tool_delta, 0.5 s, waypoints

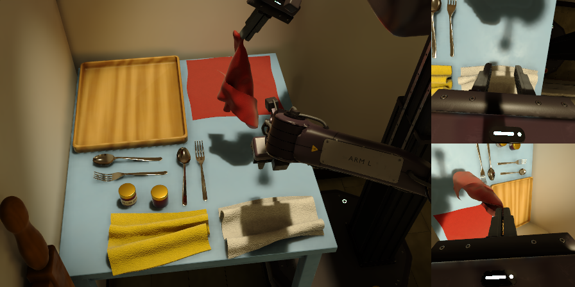R 70 655 901, -53 85 -7, -84 -53 -10, 2. L 132 891 718, -4 94 34, 99 0 12, 39. Base. Camera 1039, 0 75 66, 100 0 0

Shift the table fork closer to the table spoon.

R500500500501500500502 L500500500499499500500 B500499500
